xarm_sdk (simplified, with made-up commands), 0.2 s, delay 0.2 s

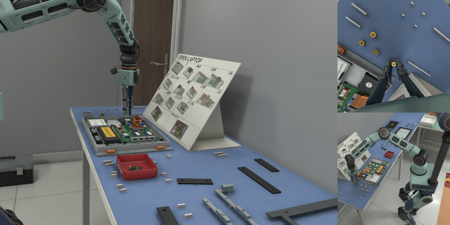R 617 75 17, 1 0 -100, 85 53 0, 14. Base. Camera -89 -987 329, 65 73 -23, 76 -65 7
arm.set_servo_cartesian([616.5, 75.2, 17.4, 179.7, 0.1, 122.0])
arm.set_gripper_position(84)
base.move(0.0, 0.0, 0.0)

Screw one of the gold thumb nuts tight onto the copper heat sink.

arm.set_servo_cartesian([603.4, 53.3, 63.8, 179.6, 0.2, 120.2])
arm.set_gripper_position(0)
base.move(-0.1, -0.1, 0.0)
